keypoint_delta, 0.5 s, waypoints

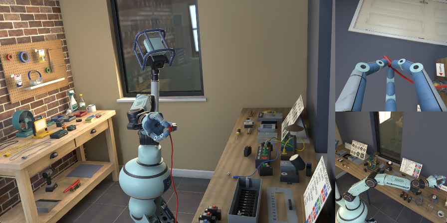R -28 334 1013, 51 -5 -86, 34 93 15, 8, tips 0 -17 147, 9 4 143, -9 4 144. Base. Camera 908, -3 26 97, 100 10 0

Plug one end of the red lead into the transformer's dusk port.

R525437665564572552538559550t500500500i491498495m509499495 B500500500
